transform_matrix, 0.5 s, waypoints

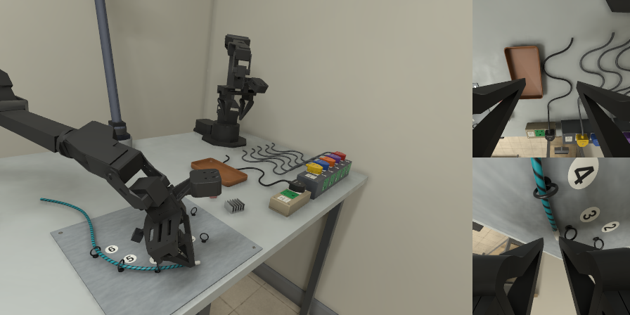R 642 -125 31, 26 47 -85, -85 52 3, 20. L 295 278 177, 1 -1 -100, 3 100 -1, 66. Camera 946 -368 368, -65 68 -34, 68 72 13
right matrix: -0.453 -0.854 0.255 0.642 -0.716 0.520 0.466 -0.125 -0.531 0.029 -0.847 0.031; gripper: 0.020
left matrix: -1.000 0.025 0.012 0.295 0.025 1.000 -0.014 0.278 -0.012 -0.014 -1.000 0.177; gripper: 0.066

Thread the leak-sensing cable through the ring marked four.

right matrix: -0.487 -0.849 0.205 0.608 -0.764 0.528 0.370 -0.147 -0.423 0.024 -0.906 0.079; gripper: 0.060
